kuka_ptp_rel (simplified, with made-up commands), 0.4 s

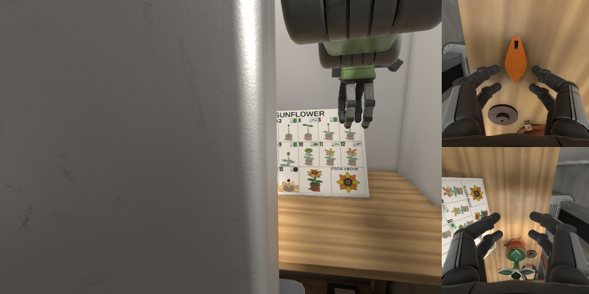R joints 13 -23 93 42 122 146 -71, 472 -288 278, 0 0 -100, -100 1 0, 49, tips 18 -33 147, 18 32 147, -18 32 146, -18 -32 147. L joints 12 -29 47 68 33 -105 -153, 382 263 26, 0 0 -100, 99 11 0, 52, tips 19 34 147, 18 -34 147, -18 -34 146, -18 34 146. Torso joints 781. Base. Camera -217 -128 402, 94 24 -26, 23 -97 -7

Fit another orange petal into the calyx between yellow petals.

R: PTP_REL {A1 -0.04, A2 0.12, A3 -0.07, A4 -0.06, A5 -0.02, A6 0.01, A7 0.03}
L: PTP_REL {A1 -0.01, A2 1.30, A3 -1.60, A4 -1.33, A5 -1.02, A6 2.21, A7 -1.01}
L: GRIP(53.4)
